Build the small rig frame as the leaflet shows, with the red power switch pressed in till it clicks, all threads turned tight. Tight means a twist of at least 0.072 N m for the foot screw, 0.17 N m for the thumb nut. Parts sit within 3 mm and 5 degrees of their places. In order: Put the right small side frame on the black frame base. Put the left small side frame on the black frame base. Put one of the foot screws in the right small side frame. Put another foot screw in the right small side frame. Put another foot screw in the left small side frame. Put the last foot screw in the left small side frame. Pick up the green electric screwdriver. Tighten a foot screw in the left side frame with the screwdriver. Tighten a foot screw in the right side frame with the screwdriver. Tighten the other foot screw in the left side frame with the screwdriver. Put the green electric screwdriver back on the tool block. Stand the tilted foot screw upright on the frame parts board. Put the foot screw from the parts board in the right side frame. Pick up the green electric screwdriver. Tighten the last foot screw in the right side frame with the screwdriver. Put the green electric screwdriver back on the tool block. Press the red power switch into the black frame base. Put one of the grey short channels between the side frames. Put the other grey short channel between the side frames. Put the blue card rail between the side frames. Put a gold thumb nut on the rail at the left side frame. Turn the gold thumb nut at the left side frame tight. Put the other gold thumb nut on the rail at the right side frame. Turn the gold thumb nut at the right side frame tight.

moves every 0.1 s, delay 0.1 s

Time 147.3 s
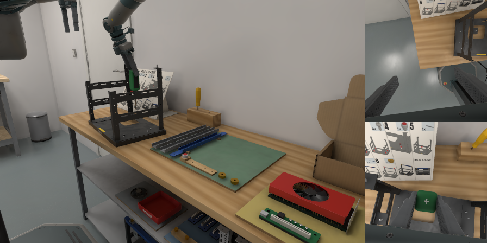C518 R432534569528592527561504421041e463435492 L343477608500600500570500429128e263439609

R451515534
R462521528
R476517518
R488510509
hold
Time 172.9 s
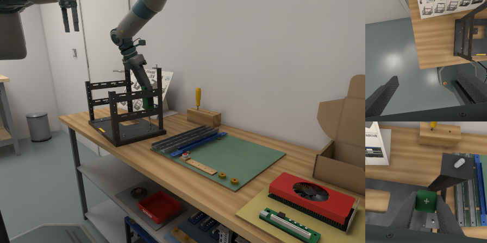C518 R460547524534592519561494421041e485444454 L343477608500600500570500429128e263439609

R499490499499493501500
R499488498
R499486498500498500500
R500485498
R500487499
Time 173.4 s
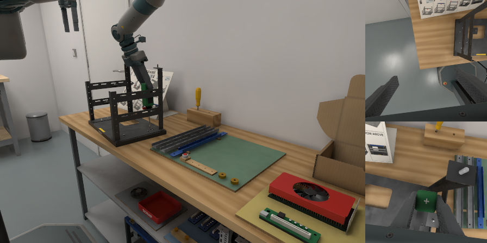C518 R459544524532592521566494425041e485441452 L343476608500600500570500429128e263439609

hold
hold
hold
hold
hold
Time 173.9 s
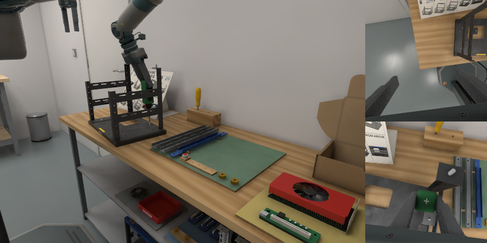C518 R460541524532592521566494425041e485440451 L343477608500600500570500429128e263439609

hold
hold
R500499499
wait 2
R500497498501504500500e498498504
R501496497501508499500
R500495497
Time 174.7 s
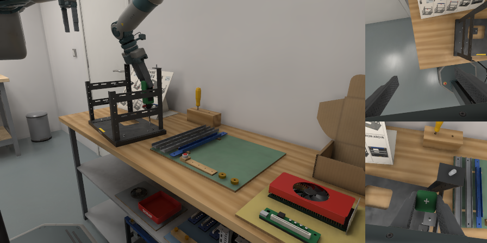C518 R460541524533592520564494423041e485440452 L343477608500600500570500429128e263439609

hold
R500497498500502500500
hold
hold
hold
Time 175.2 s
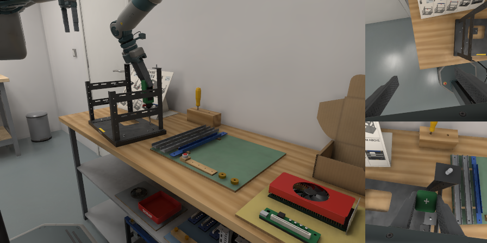C518 R460541524534592519560494420041e484439453 L343477608500600500570500429128e263439609

R499503499
R498507500
R497510500
R498510499
R499509499
R499508498
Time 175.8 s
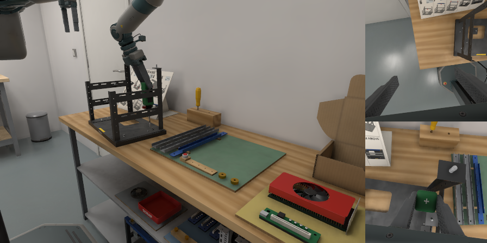C518 R460544524534592519560494420041e484442454 L343477608500600500570500429128e263439609

R499507498
R499506498
R500504499
R500502499
hold
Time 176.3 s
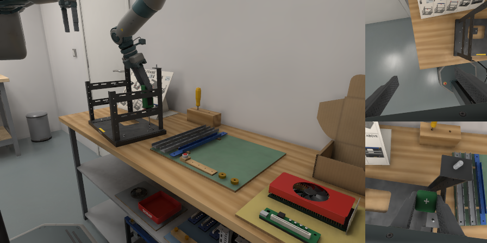C518 R459546524534592518560494420041e484443455 L343476608500600500570500429128e263439609

hold
hold
hold
hold
hold
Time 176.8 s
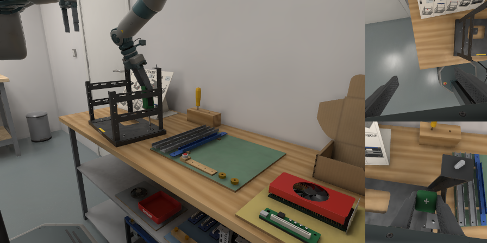C518 R460547524535592518560493420041e484444455 L343477608500600500570500429128e263439609

hold
hold
R499499498
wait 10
R499500499
hold
hold
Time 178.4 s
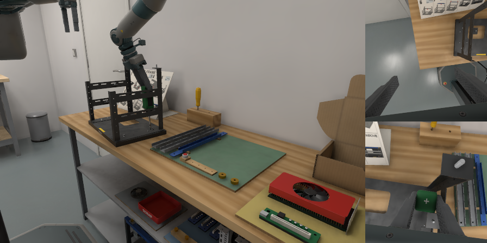C518 R460547524535592519560493420041e484444455 L343477608500600500570500429128e263439609

hold
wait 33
R500497498
R499494498501499501500
R499493498500496501500
R499492499500493501500
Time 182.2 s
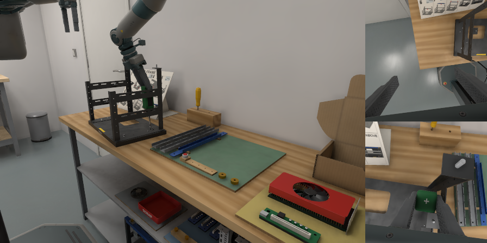C518 R460547524535592519560494420041e484444455 L343477608500600500570500429128e263439609

R499491499500493501500
R500490499
R500486498
R500484499
R500487499
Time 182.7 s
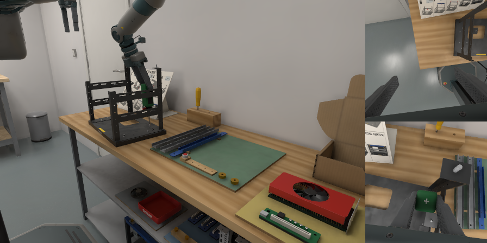C518 R459544524532592521565494425041e485441452 L343476608500600500570500429128e263439609

R500491499
hold
hold
hold
hold
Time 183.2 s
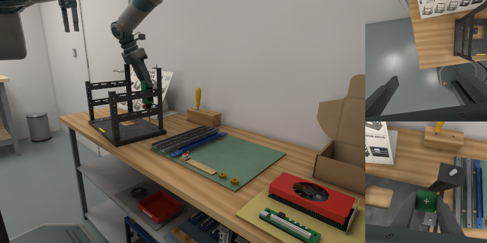C518 R459541524532592521566494425041e485440451 L343477608500600500570500429128e263439609

R494489509e495491512
R488479520500501500500e490484523
R479472526500506500500e485481535
R472472524501514499500e481483543
R469480513502524499500e481491544
R471489501502532499500e481499543
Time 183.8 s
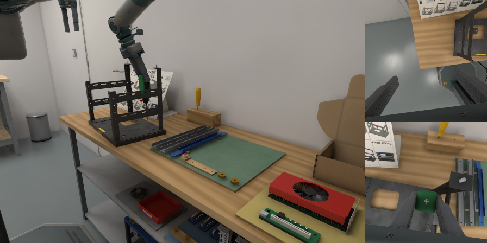C518 R455535531533592519561494421041e481435460 L343476608500600500570500429128e263439609

R473497489502537499500e483504538
R475501483502540499500
R477502479502541499500
R478502477502541498500
R479502475502541498500
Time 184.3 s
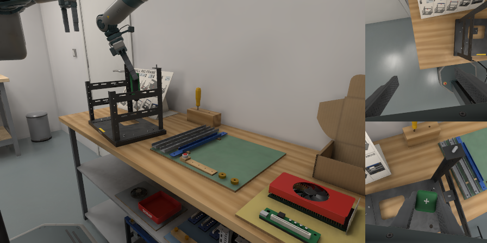C518 R444533529540592503518496402041e474435475 L343477608500600500570500429128e263439609

R480502473502540498500
R483501471502540498500
R484500470501540498500e497507507
R486500468501541498500e499507503
R487500468500540498500e502506499
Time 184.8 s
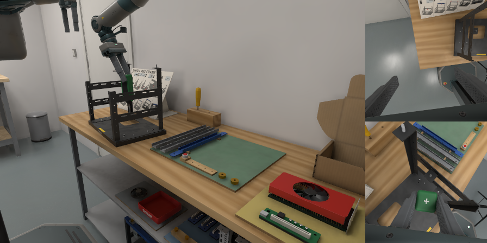C518 R436535518538591481459498409041e471440481 L343477608500600500570500429128e263439609

R488500468500539498500e504506495
R489503467500536498500
R492511467500526498500
R496518468500515499500
R499517476
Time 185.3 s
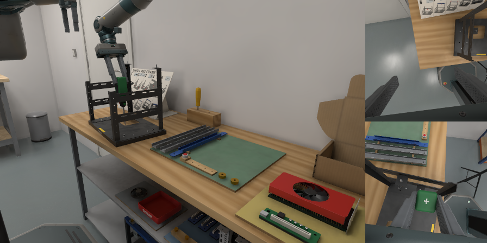C518 R432537506527590466422500437041e474444478 L343477608500600500570500429128e263439609

hold
hold
hold
R499499498
hold
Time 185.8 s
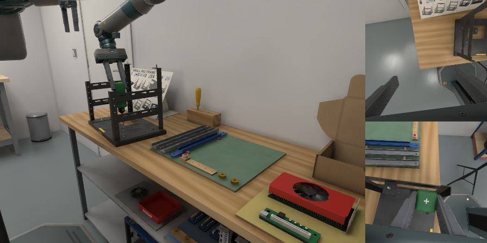C518 R432540501526590465420500440041e475446477 L343477608500600500570500429128e263439609

hold
R499503497
R499507497
R499510497
R499510498
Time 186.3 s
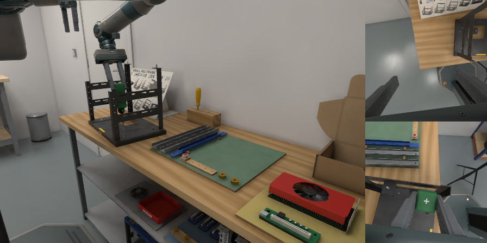C518 R432542501526590465420500440041e475447477 L343477608500600500570500429128e263439609

R500509498
R500508499
R500507499
R499507499
hold
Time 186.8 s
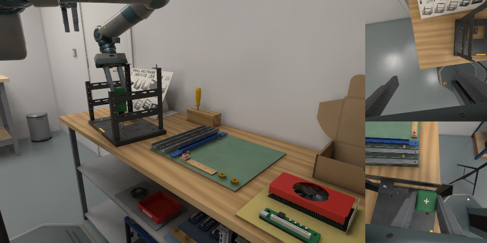C518 R432545501526590464420500440041e475450478 L343476608500600500570500429128e263439609

R500506498
hold
hold
hold
hold
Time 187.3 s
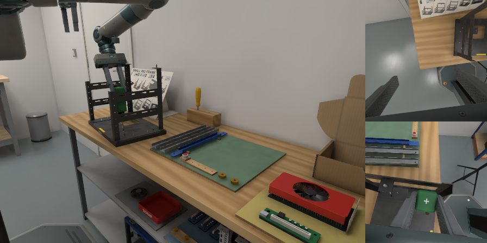C518 R432545501527589464420500440041e475450478 L342477608500600500570500429128e264439609

hold
hold
hold
hold
hold
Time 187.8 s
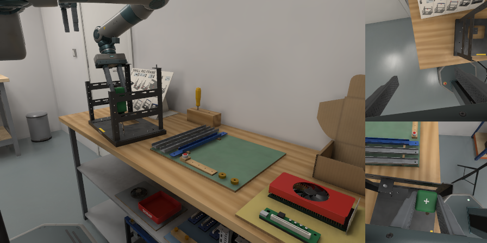C518 R432546501527589464420500440041e475450478 L342477608500600500570500429128e264439609

R500506498
hold
hold
hold
hold
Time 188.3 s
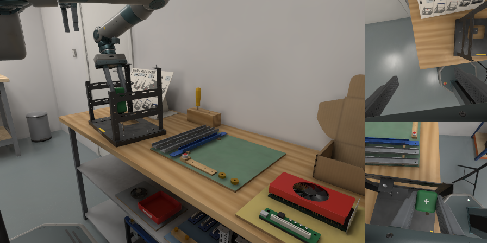C518 R432546501527589464420500440041e475450478 L342477608500600500570500429128e264439609

R501505497
hold
hold
hold
hold
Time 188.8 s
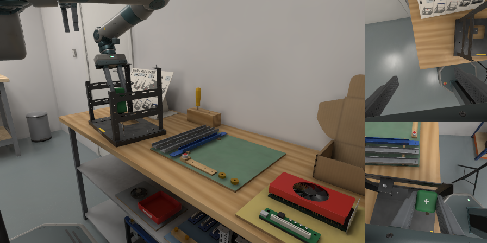C518 R432546501527590464420500440041e475450478 L342477608500600500570500429128e264439609

R500505498
hold
hold
hold
hold
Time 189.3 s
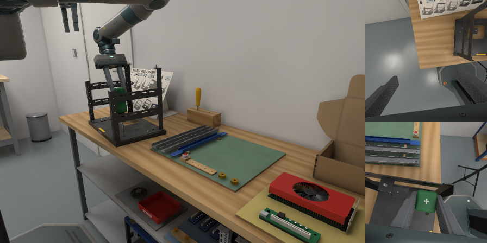C518 R432546501527589465421500438041e475450478 L342476608500600500570500429128e264439609

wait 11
R500502497
R500500497501500500500
R500498497501497501500
R501497498500494501500
R500494498
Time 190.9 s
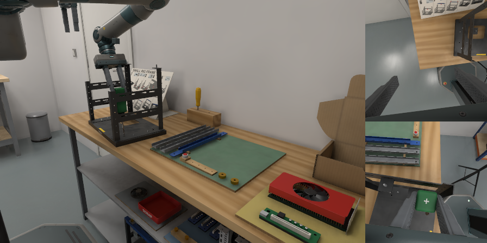C518 R432546501528590466422500437041e475450478 L343477608500600500570500429128e264439609

R500491499500496500500
R499486499
R499484499
R500487498
hold
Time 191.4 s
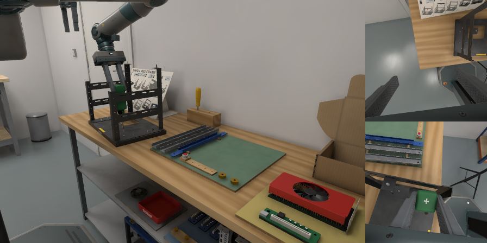C518 R432542501529590467425500434041e475447477 L343476608500600500570500429128e263439609

R500496498
hold
hold
hold
R493495509500491500500
R486491520501482500500
